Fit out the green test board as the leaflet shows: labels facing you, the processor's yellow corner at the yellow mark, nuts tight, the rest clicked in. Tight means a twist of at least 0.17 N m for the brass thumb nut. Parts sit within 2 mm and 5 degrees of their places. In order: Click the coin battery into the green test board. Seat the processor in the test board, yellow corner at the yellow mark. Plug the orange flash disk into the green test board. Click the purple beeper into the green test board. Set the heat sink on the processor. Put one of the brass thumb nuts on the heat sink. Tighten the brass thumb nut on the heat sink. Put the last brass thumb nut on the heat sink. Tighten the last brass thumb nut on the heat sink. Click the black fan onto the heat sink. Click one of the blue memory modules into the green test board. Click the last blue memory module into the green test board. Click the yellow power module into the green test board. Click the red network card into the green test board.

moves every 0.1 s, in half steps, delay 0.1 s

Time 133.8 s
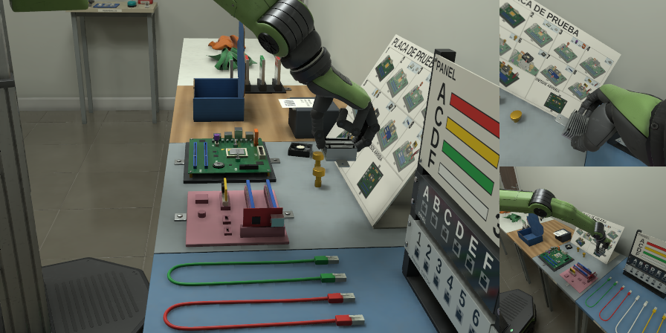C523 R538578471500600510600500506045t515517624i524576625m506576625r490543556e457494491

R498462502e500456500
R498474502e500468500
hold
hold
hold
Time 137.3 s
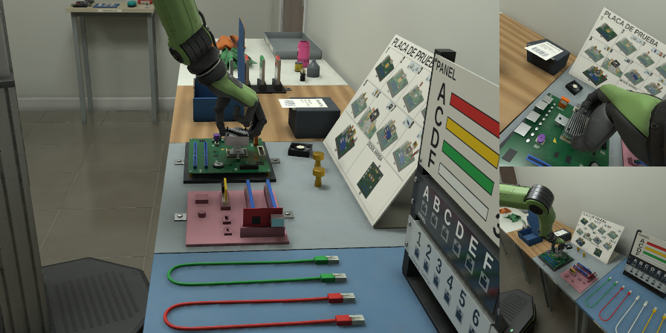C523 R493601537495599511600504508045t515516624i524576625m506576625r490543556e453495487

hold
hold
hold
hold
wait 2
R498500498499498496500
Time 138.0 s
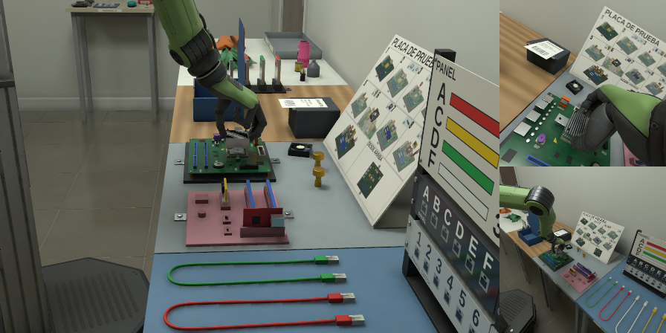C523 R494601537495599511600504508045t515516624i524576625m506576625r490543556e453495487

R498500498501496494500
R498500498501496494500
hold
hold
hold
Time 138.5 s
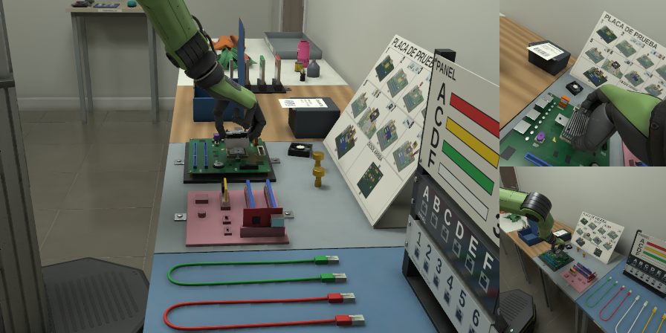C523 R493601537498599511599501510045t515516624i524576625m506576625r490543556e447499484

R500498502
R500498502
R500498502
hold
hold
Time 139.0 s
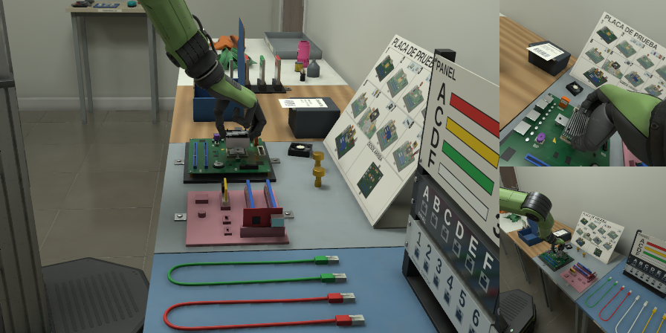C523 R493601537498599511599501510045t515516624i524576625m506576625r490543556e448499484

hold
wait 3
R498500500
hold
hold
R500500500
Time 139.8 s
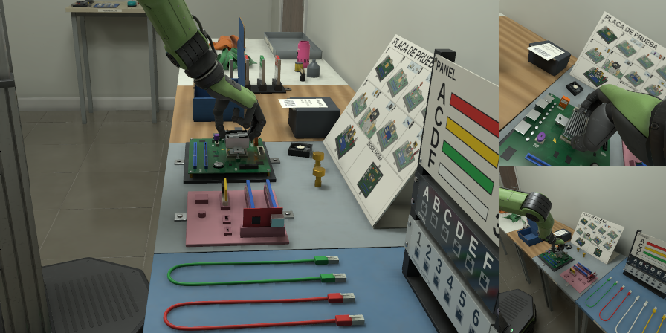C523 R493601537498599511599501510045t515516624i524576625m506576625r490543556e447499484

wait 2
R500506500e500506500
R500512500e500512500
R500514502e500514500
Rt500521496i499490498m500490497
hold
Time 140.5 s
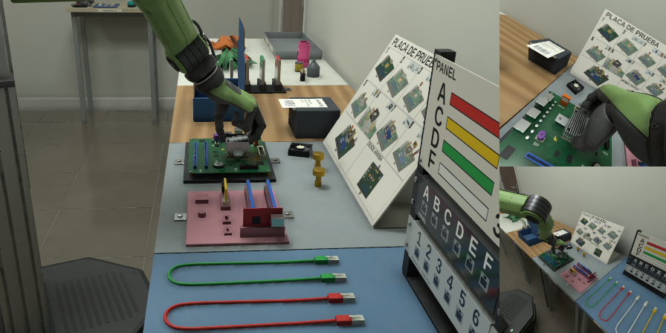C523 R493603537498599511599501510045t515516624i524576625m506576625r490543556e447501484

hold
hold
hold
R500502500
R500508500e500508500
R500514500e500514500
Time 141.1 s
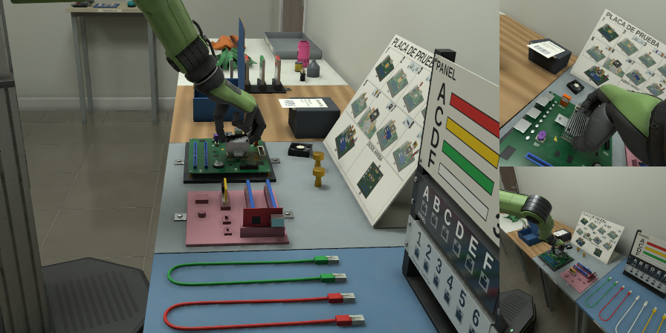C523 R493603537498599511599501510045t515516624i524576625m506576625r490543556e447502484

R500514500e500514500
hold
hold
hold
Rt501517497i499492499m500492498
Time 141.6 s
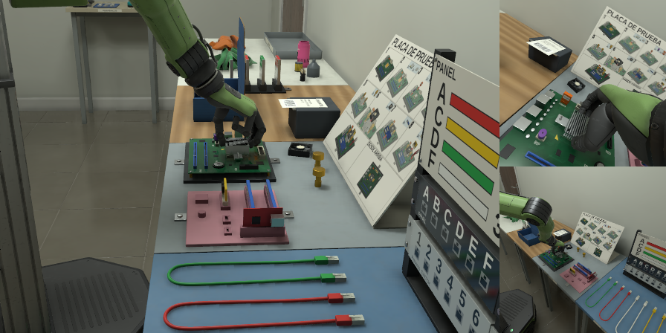C523 R493605537498599511599501510045t515516624i524576625m506576625r490543556e447503484

Rt500507500i500497500m500497500
Rt500499500i500501500m500501500
Rt500498500i500502500m500502500
Rt500497500i500503500m500503500
Rt500496500i500504500m500504500
Rt500496500i500505500m500505500r500499504
Rr500499505
Rr500499506
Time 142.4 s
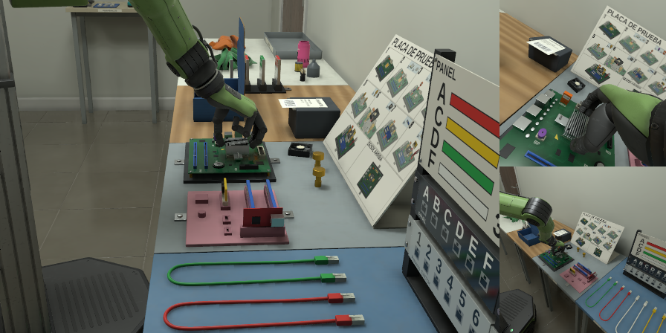C523 R493605537498599511599501510056t515511624i524582625m506582625r490542558e447504484

Rr500499506
Rr500499505
hold
hold
R498496502r500500501
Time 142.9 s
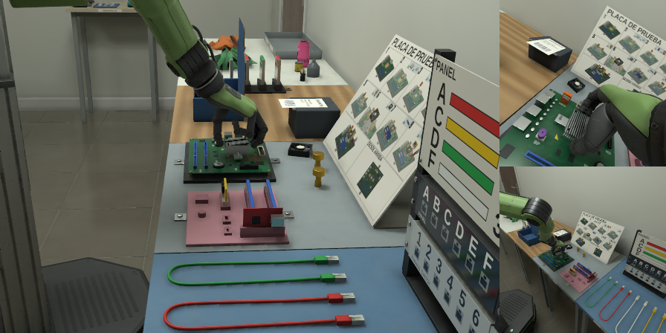C523 R493605537498599511599501510058t515510624i524583625m506583625r490541565e447504484

R500484502e500484500
R500470500e500470500
R500464500e498464500
R498474498e498474498
hold
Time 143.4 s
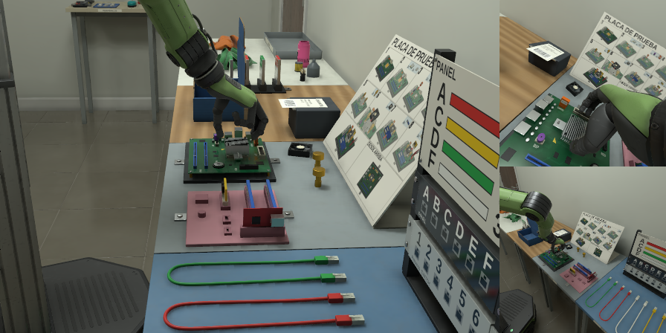C523 R493599537498599511599501510058t515510624i524583625m506583625r490541566e447497484

R500498500
hold
hold
hold
Ri500501500
R500500500t500496500i498506501m499491497
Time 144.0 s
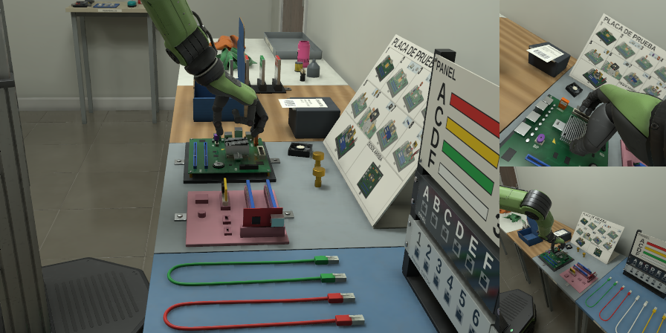C523 R493599537498599511599501510058t515510624i524583625m506583625r490541566e447497484

Rt500489501i495513501m499475485
Rt500482499i493519499m499465467
Rt500482498i493516497m501470455
Rm501485469
Ri498504499
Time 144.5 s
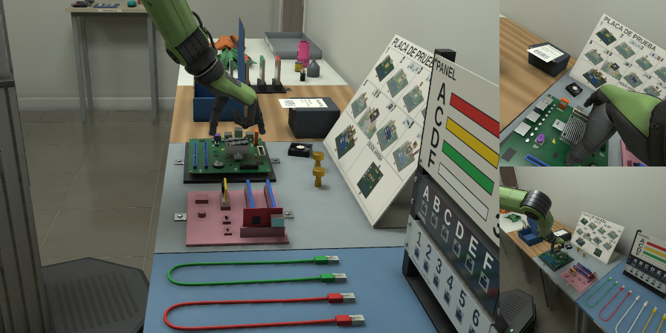C523 R493599537498599511599501510070t515490623i516604624m506544581r490541566e447497484

Rm500499494
Rm500500495
hold
hold
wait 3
R521498493500496500500t501511502i500489502
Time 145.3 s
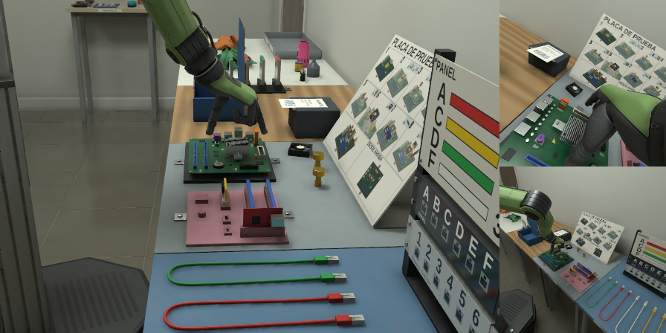C523 R493599537498599511599501510072t515488623i515606624m506544574r490541566e447497484

R544494484498492498500t501517502i500483502
R570486479496490499500t500516501i500484501
R582480477494488499500t500511500i500488500
R588472478494486497500t500510500i500489500
R586466480494486497500t500514500i500488500
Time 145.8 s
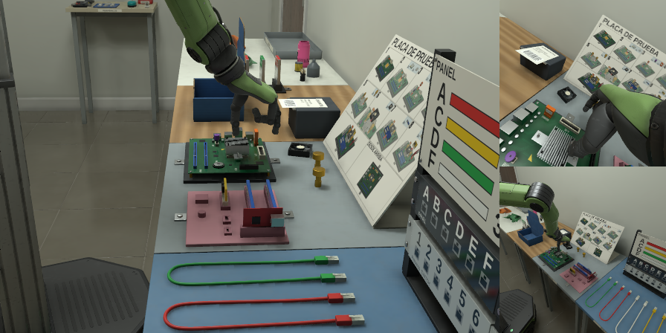C523 R508596533498600508598500518044t515506625i515586625m506544574r490541566e457488491

R585460487494486497500t500512500i500488500
R582456491494486499500t500509500i500495500
R580450497494486499500t500501500i500496500
R577446500494488497500t500502500
R563452504496490497500t500502499i500494499
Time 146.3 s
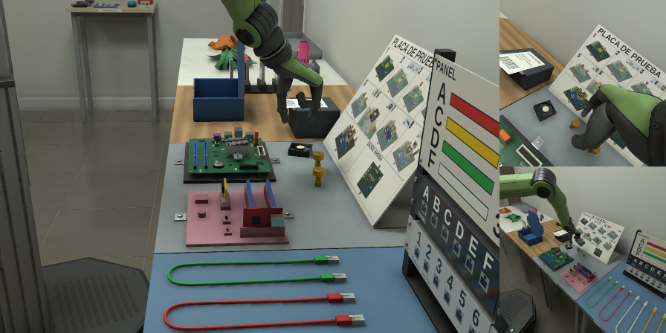C523 R530585530499600503595500531025t515519625i515574626m506544574r490541566e467479503

R545462504496492499500t500502500i500499500
R525480503t500501500
R508492501
hold
hold
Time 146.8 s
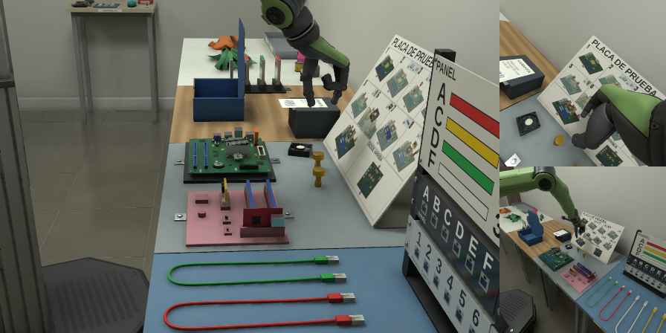C523 R538579530500600500594500535022t515521625i515573626m506544574r490541566e470476507

hold
hold
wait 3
R500504500
R500514502e500514502
R500530502e500530502
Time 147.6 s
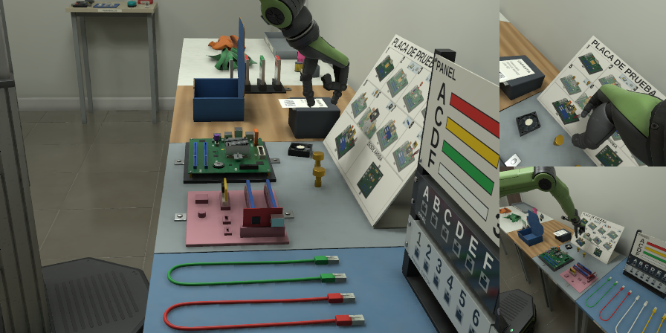C523 R538579530500600500594500535022t515521625i515573626m506544574r490541566e469477507

R500546500e503542504
R500558500e505548507
R502558500e505548507
R502552502e503548504
R502550500e502548502
